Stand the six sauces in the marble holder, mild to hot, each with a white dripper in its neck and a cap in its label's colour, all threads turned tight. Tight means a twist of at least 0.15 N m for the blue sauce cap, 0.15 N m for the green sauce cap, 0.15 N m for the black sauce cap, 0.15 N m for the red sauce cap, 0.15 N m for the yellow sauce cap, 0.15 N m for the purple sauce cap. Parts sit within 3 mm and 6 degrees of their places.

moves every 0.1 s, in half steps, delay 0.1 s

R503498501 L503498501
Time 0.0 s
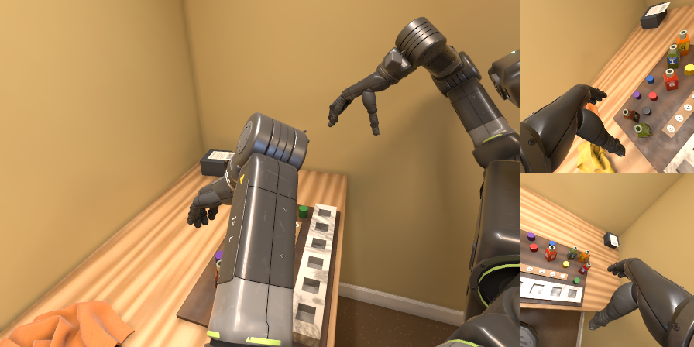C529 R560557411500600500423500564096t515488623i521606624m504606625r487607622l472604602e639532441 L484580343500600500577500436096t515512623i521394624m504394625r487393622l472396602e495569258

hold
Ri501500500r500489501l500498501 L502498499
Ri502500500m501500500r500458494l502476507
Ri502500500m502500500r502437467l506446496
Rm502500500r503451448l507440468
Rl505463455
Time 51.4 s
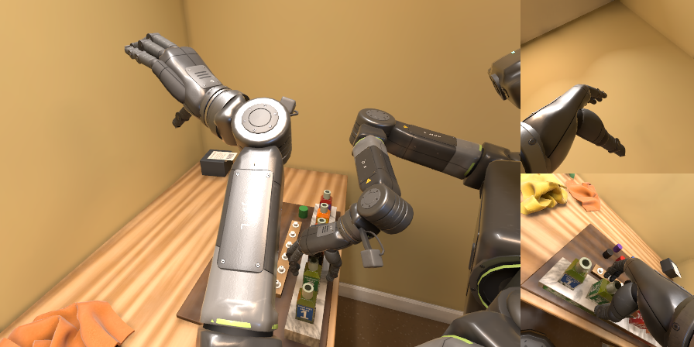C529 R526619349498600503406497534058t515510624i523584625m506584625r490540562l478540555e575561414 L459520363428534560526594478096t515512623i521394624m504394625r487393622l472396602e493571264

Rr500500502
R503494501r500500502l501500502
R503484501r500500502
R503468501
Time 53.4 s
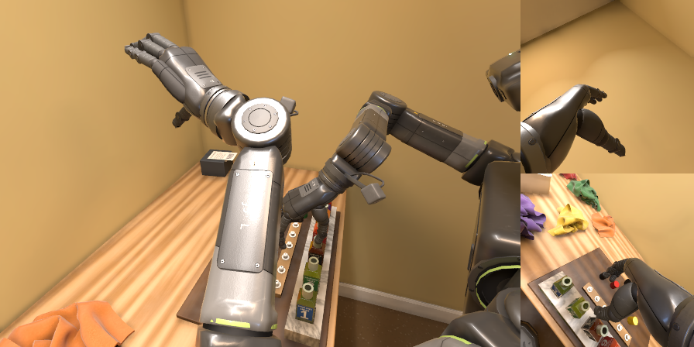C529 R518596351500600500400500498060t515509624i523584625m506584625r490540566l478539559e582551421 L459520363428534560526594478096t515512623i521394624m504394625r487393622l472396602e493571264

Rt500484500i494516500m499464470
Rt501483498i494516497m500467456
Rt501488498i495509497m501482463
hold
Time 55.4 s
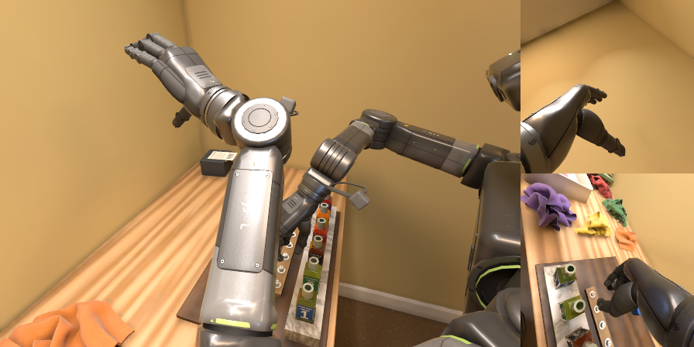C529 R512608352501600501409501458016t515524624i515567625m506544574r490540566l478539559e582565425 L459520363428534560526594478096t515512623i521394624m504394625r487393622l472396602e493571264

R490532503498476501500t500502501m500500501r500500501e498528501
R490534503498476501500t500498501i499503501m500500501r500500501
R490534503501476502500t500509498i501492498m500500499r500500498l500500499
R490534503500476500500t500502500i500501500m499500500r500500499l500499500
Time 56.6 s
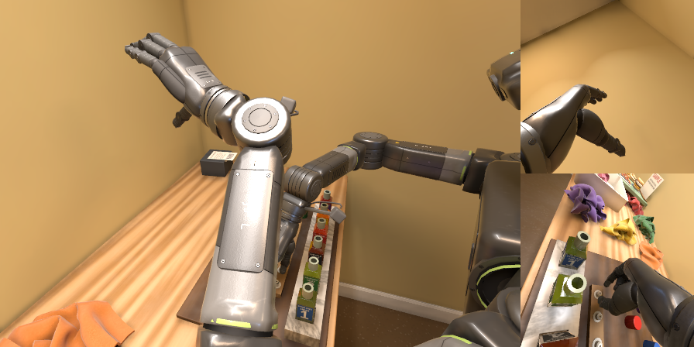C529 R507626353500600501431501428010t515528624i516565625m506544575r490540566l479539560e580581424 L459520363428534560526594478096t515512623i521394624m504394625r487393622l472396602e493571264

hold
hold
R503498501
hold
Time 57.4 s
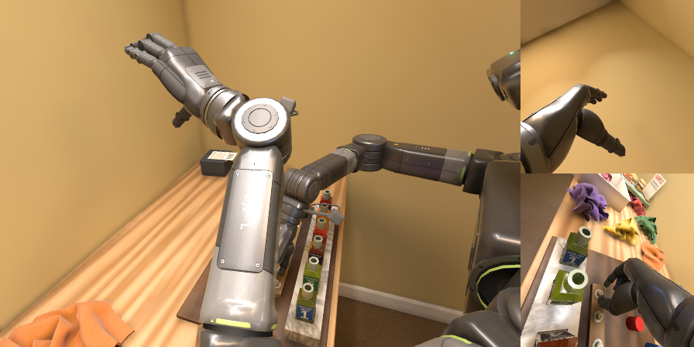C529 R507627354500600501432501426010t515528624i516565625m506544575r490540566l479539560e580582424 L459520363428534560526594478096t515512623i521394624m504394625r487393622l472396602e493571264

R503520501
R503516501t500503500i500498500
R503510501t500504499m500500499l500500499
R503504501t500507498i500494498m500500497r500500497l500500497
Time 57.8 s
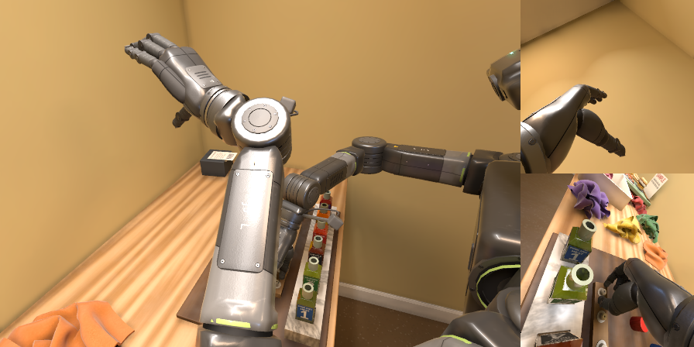C529 R507631354500600501432501426010t515529624i516564625m506544575r490540566l479539560e580584424 L459520363428534560526594478096t515512623i521394624m504394625r487393622l472396602e493571264

Rt500501500i499500500m499500500r499500500l500499500
Rt500503500i500497500m500500499r500500499l501500500
Rt500503499i500496499m500500497r500501498l501501498
Rt501505499i501495499r500500497l501500497
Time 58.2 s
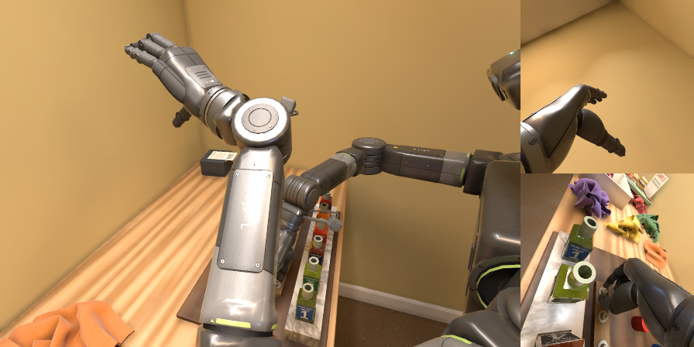C529 R507632354500600501432501426004t515533624i516561625m506544573r490540565l479539559e580584424 L459520363428534560526594478096t515512623i521394624m504394625r487393622l472396602e493571264

Rm500500497r500500497l500500497
Rt500504499m500500497r500500497l500500498
Rm500500497l500500498
Ri500496499m500500497r500500497l500501498
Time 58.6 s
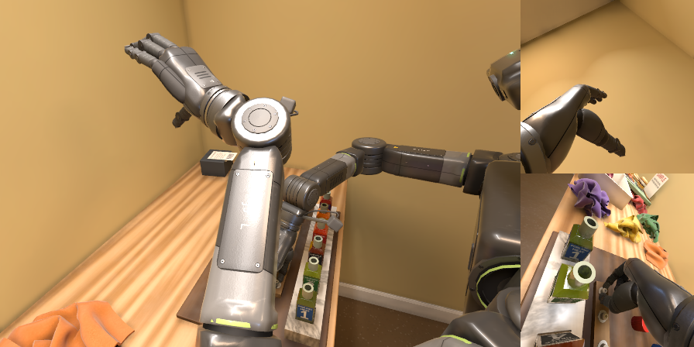C529 R507632354500600501432501426001t516535623i516559625m506544569r490540561l479540555e580584424 L459520363428534560526594478096t515512623i521394624m504394625r487393622l472396602e493571264

Rt500504499m500500497r500501498l500501498
Rr500501498
Rm500501498l500501499
R502494499r500501499
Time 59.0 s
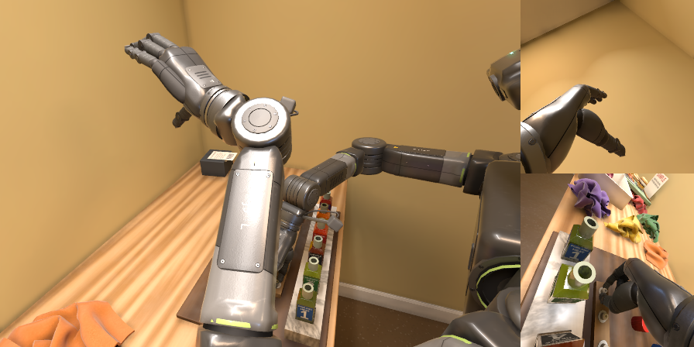C529 R507632354500600501432501426001t515535623i516559625m506544565r490541558l478541553e580584424 L459520363428534560526594478096t515512623i521394624m504394625r487393622l472396602e493571264

R502476499
R505452497e496468498
R515426482500500500500e495452496
R524406467e492442491
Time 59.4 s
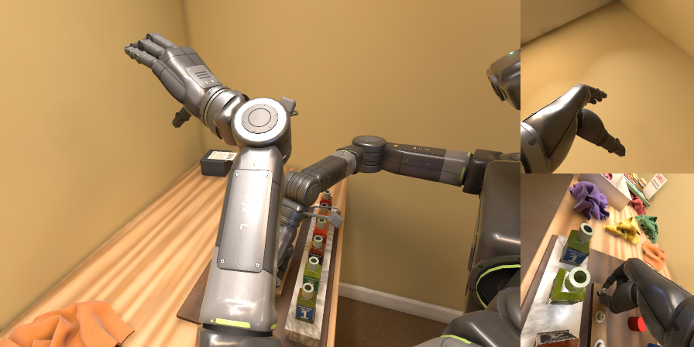C529 R506629354500600501432501426001t515535623i516559625m506545564r490542558l478541552e580582424 L459520363428534560526594478096t515512623i521394624m504394625r487393622l472396602e493571264

R534398452
R539398441
R545408431
R546424430e488434468
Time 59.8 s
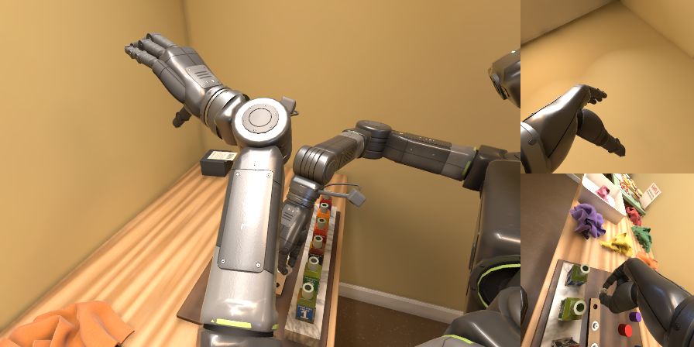C529 R513607344500600501432501427001t515535623i516559625m506545564r490542558l478541552e578569421 L459520363428534560526594478096t515512623i521394624m504394625r487393622l472396602e493571263

R536468448e495442477
R522510470e502458487
R511522487e504476495
Re502484496
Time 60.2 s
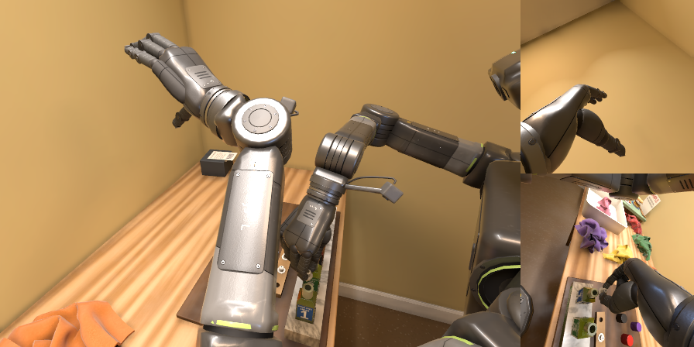C529 R519599333500600501432501427001t515535623i516559625m506545564r490542558l478541552e578557417 L459520363428534560526594478096t515512623i521394624m504394625r487393622l472396602e493571264

R504502500
hold
R503500501
hold
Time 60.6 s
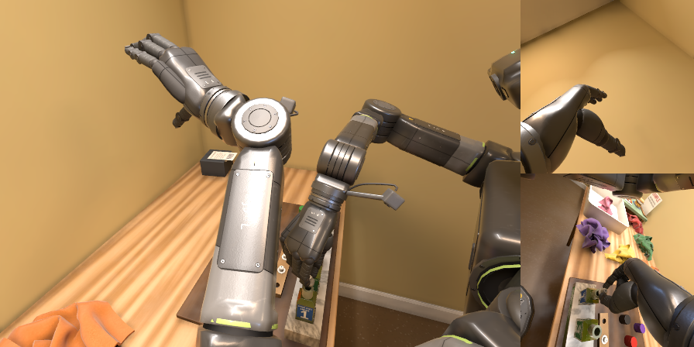C529 R520602332500600501432501427001t515535623i516559625m506545564r490542558l478541552e578555416 L459520363428534560526594478096t515512623i521394624m504394625r487393622l472396602e493571264

hold
hold
hold
R502500499
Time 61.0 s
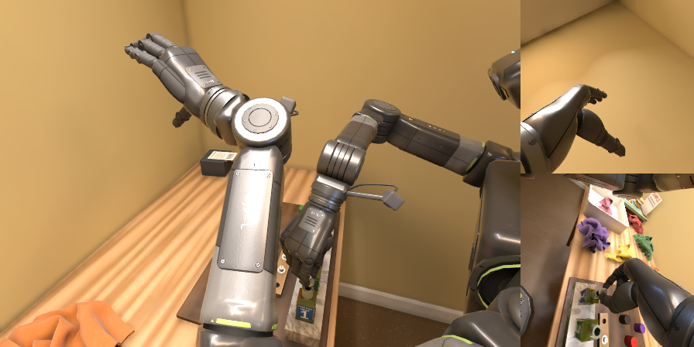C529 R520602332500600501432501427001t515535623i516559625m506545564r490542558l478541552e578555416 L459520363428534560526594478096t515512623i521394624m504394625r487393622l472396602e493571264

R502504499
R502510499
R503512501
R503514501
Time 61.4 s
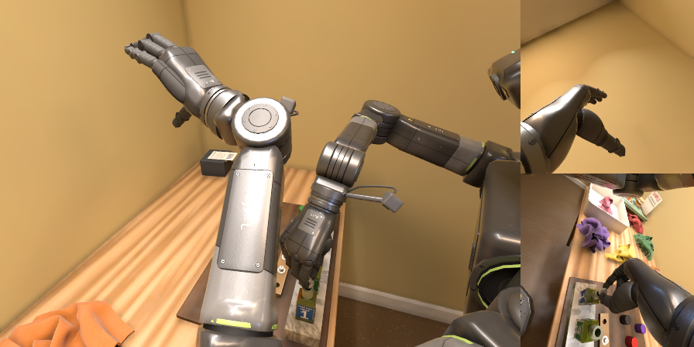C529 R520603332500600501432501427001t515535623i516559625m506545564r490542558l478541552e578556416 L459520363428534560526594478096t515512623i521394624m504394625r487393622l472396602e493571264

R503514501
R503510501
R504506500
hold
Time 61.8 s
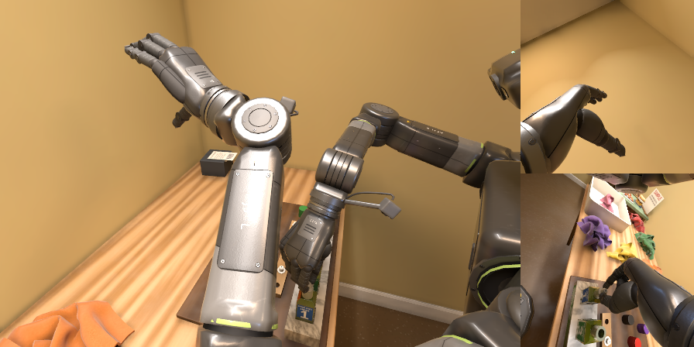C529 R520606332500600501432501427001t515535623i516559625m506545564r490542558l478541552e577558417 L459520363428534560526594478096t515512623i521394624m504394625r487393622l472396602e493571264

hold
hold
Rt500502500i500498500
Rt501500500i500500501
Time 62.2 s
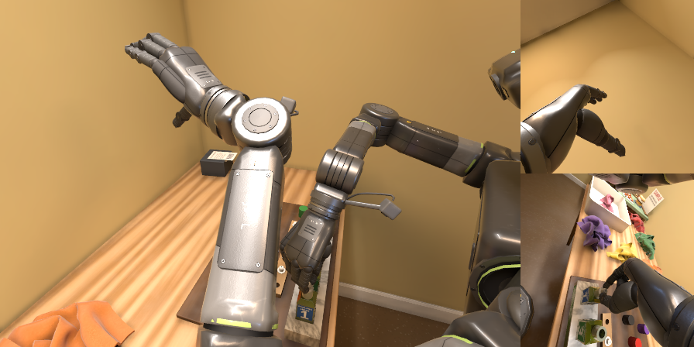C529 R520606332500600501432501427001t515535623i516559625m506545564r490542558l478541552e577558417 L459520363428534560526594478096t515512623i521394624m504394625r487393622l472396602e493571264

R503498501t500499500i500501500
Rt500498500i500502500
Rt500498500i500503500
Rt500498500i500503500
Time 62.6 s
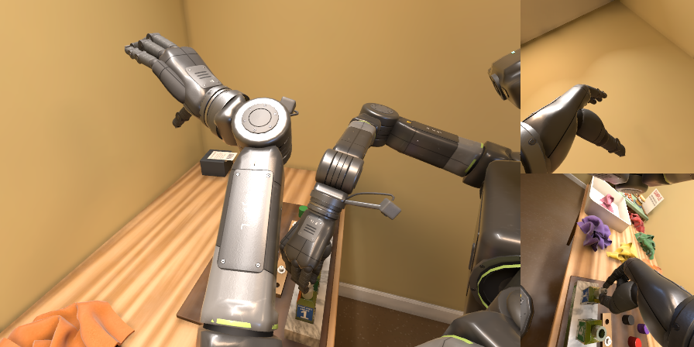C529 R520606332500600501432501427003t515533624i516560625m506545564r490542558l478541552e577558417 L459520363428534560526594478096t515512623i521394624m504394625r487393622l472396602e493571264

hold
Rt500499500m500500501r500500501l500500501
Rt500498500i499502500m500501503r500498503l500500502
Rt500497500i499502500m500499507r500497504l501498505
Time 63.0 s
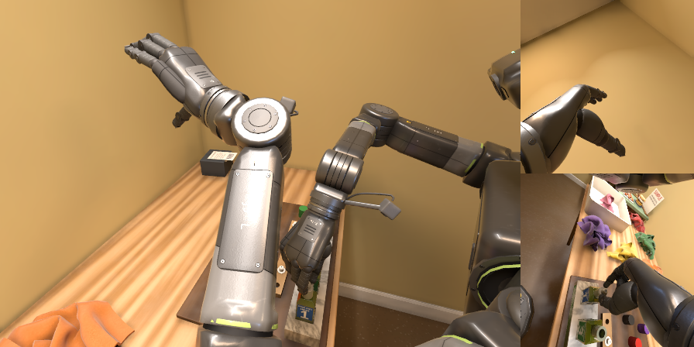C529 R520606332500600501432501427007t515532624i516562625m506545564r490542558l478541553e577558417 L459520363428534560526594478096t515512623i521394624m504394625r487393622l472396602e493571264

Rm500499505r500498504
R503496501i500501500m500501503l500500503
R502482503m500500502r500500502l500500502
R500458507500498500500t500499501m500500502r500500502
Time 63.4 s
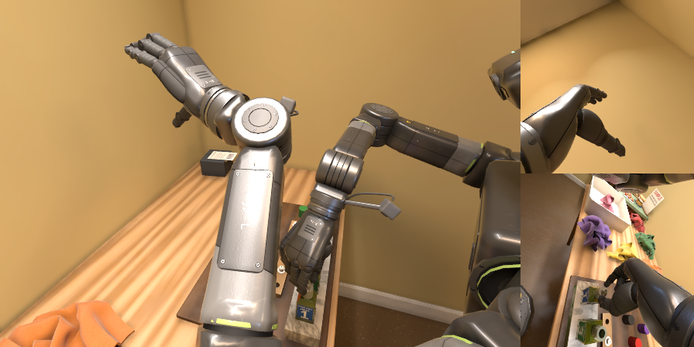C529 R520606332500600501432501426010t515529624i515565625m507544570r490539563l479540557e577558417 L459520363428534560526594478096t515512623i521394624m504394625r487393622l472396602e493571264

R494462532500490500500
R482492571500478500500m500500502r500501502l500499501
R475532597500472500500e520558544
R473562598500470500500e515570536
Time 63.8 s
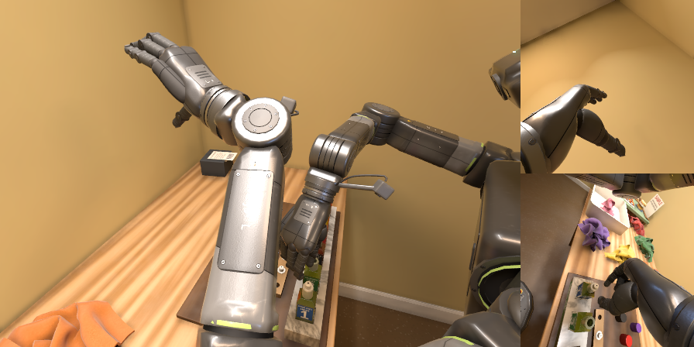C529 R518601339500600501438501421012t515528625i515565625m507544572r490539565l479539559e579560420 L460520362428534560526594478096t515512623i521394624m504394625r487393622l472396602e493571264

R475580590500472500500m500499501e511576526
R479588578500474500500e508574516
R484580563500480500500
R492564540500486500500
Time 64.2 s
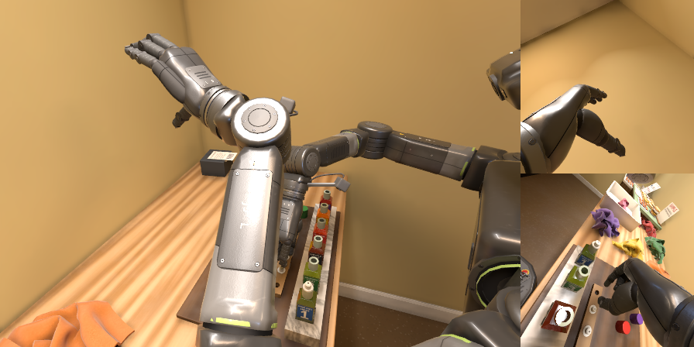C529 R512617358501600500455501411011t515528625i515565625m507543574r490540566l478539559e583575427 L459520363428534560526594478096t515512623i521394624m504394625r487393622l472396602e493571264

R496540521
R501520509
R502506503
hold
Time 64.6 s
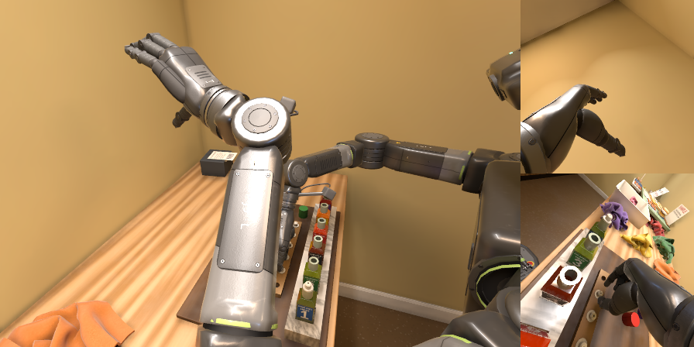C529 R510627364501600500461500408011t515528625i515565625m507543574r490540566l478539559e583582427 L459520363428534560526594478096t515512623i521394624m504394625r487393622l472396602e493571263

hold
hold
hold
hold
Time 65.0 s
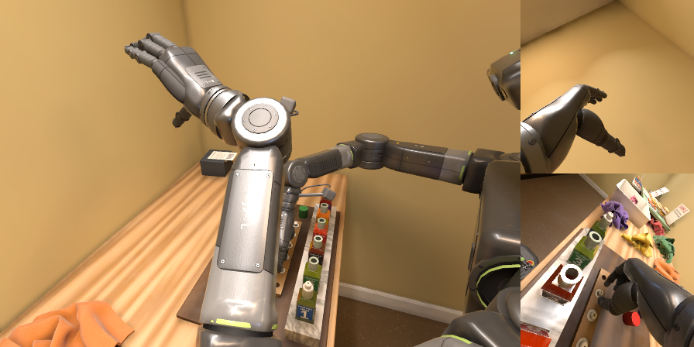C529 R510627364501600500461501408011t515528625i515565625m507543574r490540566l478539559e583582427 L459520363428534560526594478096t515512623i521394624m504394625r487393622l472396602e493571263

R501506502
R501516502501498502500
R502518499
R503514498t500503500i500498500
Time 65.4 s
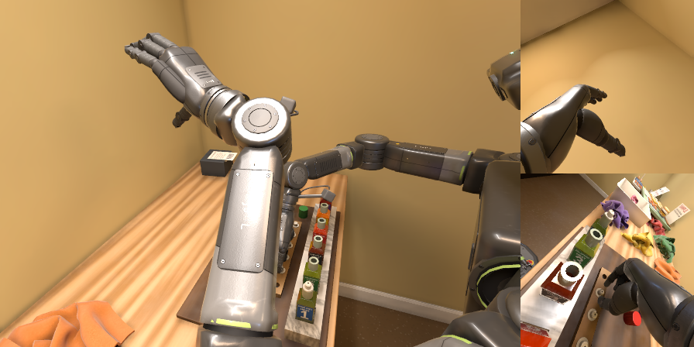C529 R510629365500600501461501408011t515528625i515565625m507543574r490540566l478539559e583583427 L459520363428534560526594478096t515512623i521394624m504394625r487393622l472396602e493571264

R503508501t500504499
R503504501t501508498i501494499m500500497r500500498l501501498
Rt500501500i499500500m499500500r499500500l501500500
Rt500503499i500497499m499500500
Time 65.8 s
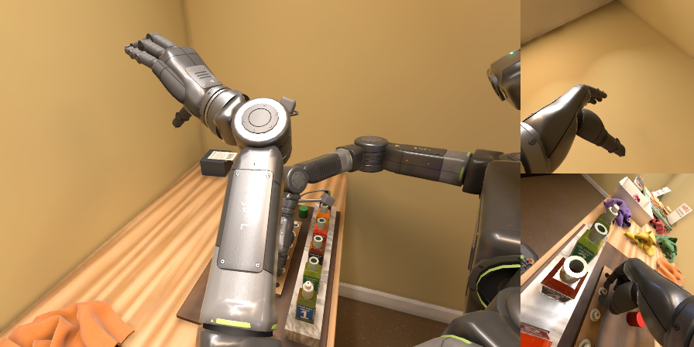C529 R510632364500600501461501408005t515532624i516563625m507543573r490540565l479539559e583585427 L459520363428534560526594478096t515512623i521394624m504394625r487393622l472396602e493571264

Rt500498501i500500501m500500502r500500501l500500501
Rt500502501i500497501
hold
Rt500504500i501495500
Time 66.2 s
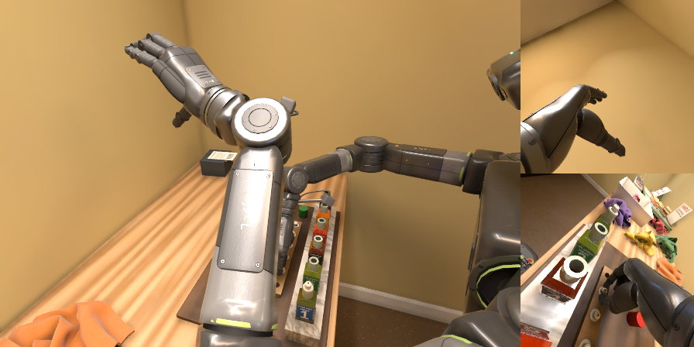C529 R510632364500600501461501408003t515533624i516561626m506543574r490540566l479539559e583585427 L459520363428534560526594478096t515512623i521394624m504394625r487393622l472396602e493571264

R503500501t500501500i501494500
Rt500503499i501496499
Rt500508498i501492497m500500498r500500498l500500498
Rt501510497m500500497r500500497
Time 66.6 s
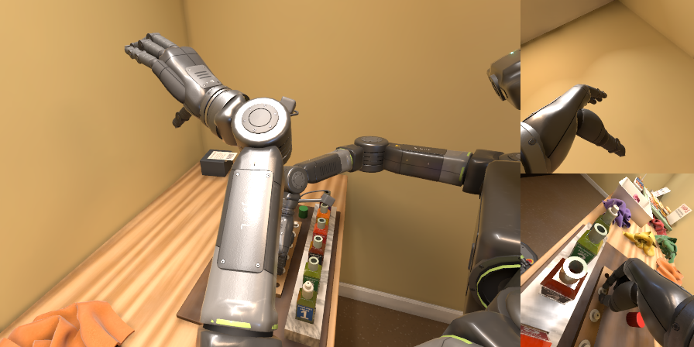C529 R510631364500600501461501408002t515534625i516558626m506543574r490540566l479539559e583585427 L459520363428534560526594478096t515512623i521394624m504394625r487393622l472396602e493571264

Rt501510497i501492497m500500497r500500497l501500497
Rm500500497r500500497
Rm500500497r500500497l501501498
Rm500500497r500500497l500500498
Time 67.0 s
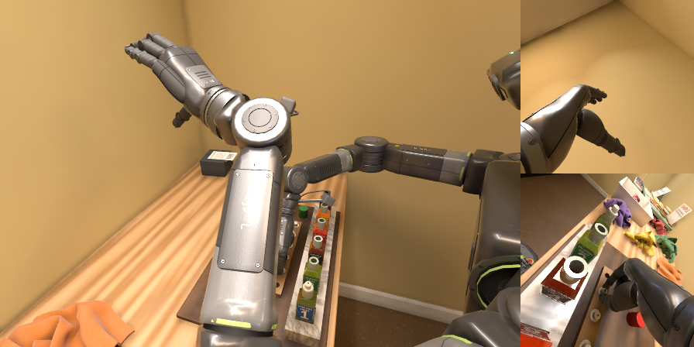C529 R510631364500600501461501408000t515535624i516558626m507543571r490540562l479539556e583585427 L459520363428534560526594478096t515512623i521394624m504394625r487393622l472396602e493571264

hold
Rt501508498m500500497r500501498l500500498
R503488501
R504468500
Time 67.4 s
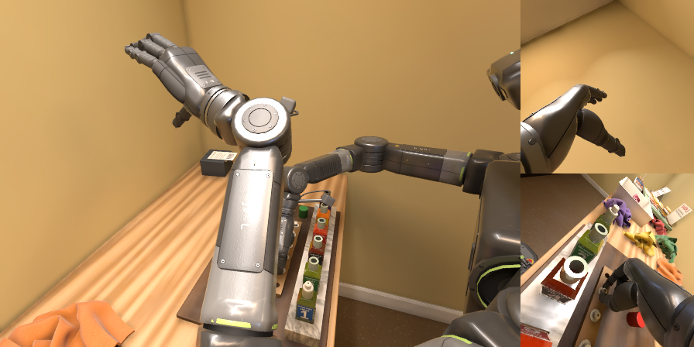C529 R510631364500600501461501408000t515535624i516558626m507544568r490540559l479539554e583585427 L459520363428534560526594478096t515512623i521394624m504394625r487393622l472396602e493571264

R509440492m500501498r499501499l500501499e498462501
R519414481
R534400470
R543398462
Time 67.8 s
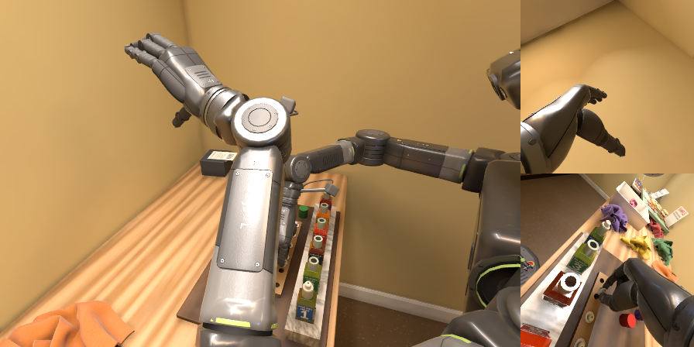C529 R512621363500600501461501408001t515535625i516558626m507544565r490541558l478541553e583578427 L459520363428534560526594478096t515512623i521394624m504394625r487393622l472396602e493571263

R549400454e503438498
R557408447e504434495
R551444453e501458495
R534494470
